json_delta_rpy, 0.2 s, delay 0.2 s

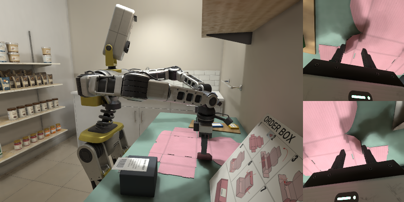R 541 -145 68, 0 8 -100, 5 -100 -8, 52. L 529 122 68, 1 -8 -100, 5 -100 8, 51. Base. Camera 539 -848 405, -30 93 -20, 95 31 0

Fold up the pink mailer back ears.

{"right": {"position": {"x": -0.8, "y": 20.4, "z": 3.5}, "rotation": {"roll": 2.8, "pitch": 0.2, "yaw": -0.1}, "grip": 0.31}, "left": {"position": {"x": 1.5, "y": -20.4, "z": 2.7}, "rotation": {"roll": -3.0, "pitch": -0.1, "yaw": 0.1}, "grip": 0.31}}
